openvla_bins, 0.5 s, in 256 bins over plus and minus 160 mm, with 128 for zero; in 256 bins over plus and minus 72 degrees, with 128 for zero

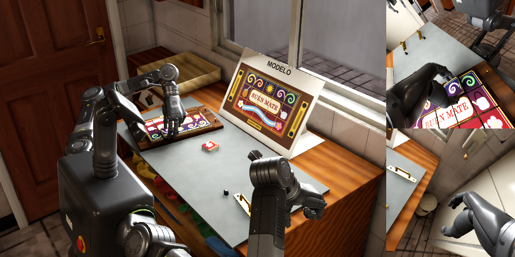R 270 226 1045, 7 83 55, 92 -26 28, 58, tips 15 10 125, 24 83 125, 7 83 126, -10 40 66, -22 39 60. L -96 8 1613, -15 79 59, -37 -60 71, 44, tips 16 -18 124, 23 -76 125, 6 -76 125, -10 -43 56, -22 -41 51. Base. Camera 1811, -7 -84 -54

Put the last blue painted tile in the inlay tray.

128 128 128 128 128 128 155 128 128 128 128 128 128 128 128 128 128 128 128 128 128 128 127 129 129 128 128 128 136 128 137 129 128 123 128 128 122 129 128 128 128 128 128 128 128 128 128
